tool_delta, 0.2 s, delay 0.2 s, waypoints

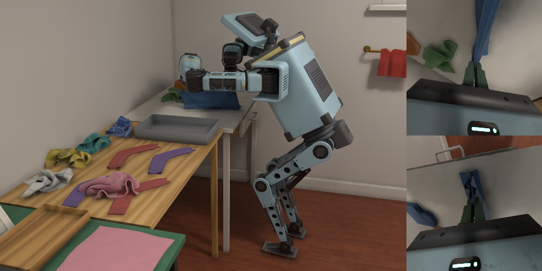R 148 584 2239, 4 95 32, -21 32 -92, 4. L -106 592 2289, -13 92 37, -21 34 -92, 4. Base. Camera 1489, -1 36 93, 100 2 0

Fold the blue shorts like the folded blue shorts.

R498539518506502502496 L500535520506501501496 B500500500
